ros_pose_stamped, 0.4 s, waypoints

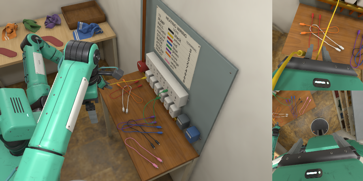R 348 5 1533, 0 0 -100, 0 -100 0, 110. L 395 649 939, 58 20 -79, 32 -95 0, 31. Base. Camera 417 -467 2110, 10 66 -74, 99 -16 -1
right_pose: {position: {x: 0.3479, y: 0.0054, z: 1.5332}, orientation: {x: 1.000, y: 0.000, z: -0.002, w: 0.001}}
right_gripper: {position: 0.1100}
left_pose: {position: {x: 0.3952, y: 0.6493, z: 0.9385}, orientation: {x: -0.933, y: -0.154, z: -0.321, w: 0.055}}
left_gripper: {position: 0.0305}
base: {forward: 0.0000, left: 0.0000, turn_left: 0.000}

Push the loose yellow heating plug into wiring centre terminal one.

right_pose: {position: {x: 0.3474, y: 0.0055, z: 1.5333}, orientation: {x: 1.000, y: 0.000, z: -0.001, w: 0.000}}
left_pose: {position: {x: 0.3833, y: 0.7082, z: 0.8688}, orientation: {x: -0.927, y: -0.184, z: -0.321, w: 0.069}}
